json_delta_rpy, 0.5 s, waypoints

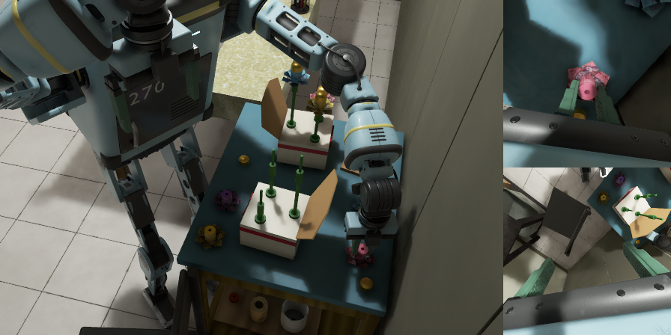R 395 -174 559, 0 0 -100, 0 100 0, 110. L 599 198 37, 1 -1 -100, 62 79 0, 27. Base. Camera 918 -438 1055, -51 44 -74, 64 77 1

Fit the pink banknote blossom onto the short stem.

{"right": {"position": {"x": 0.0, "y": -0.2, "z": -0.1}}, "left": {"position": {"x": -0.3, "y": -0.3, "z": 16.0}, "rotation": {"roll": 0.0, "pitch": 0.0, "yaw": 0.2}, "grip": 0.21}, "base": {"forward": -0.1, "left": -0.1, "turn_left": 0.0}}
